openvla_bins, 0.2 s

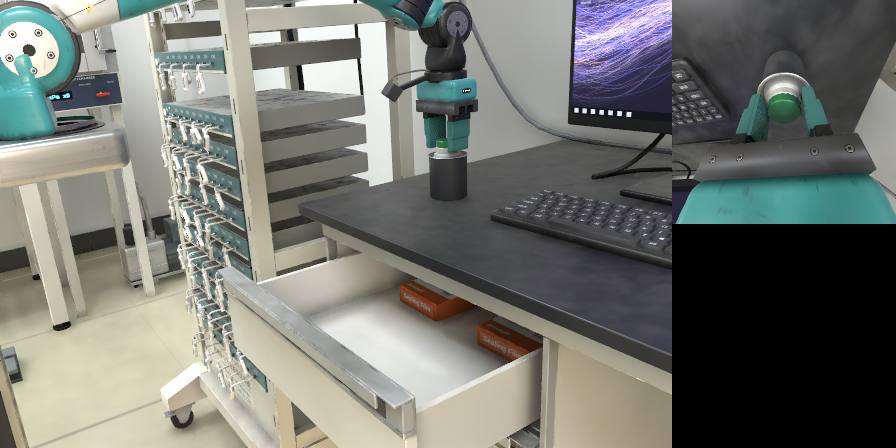R 188 -140 1018, 8 95 30, -53 -22 82, 43. Camera 1093, -8 -95 -31

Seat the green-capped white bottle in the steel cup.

128 132 129 130 128 128 224
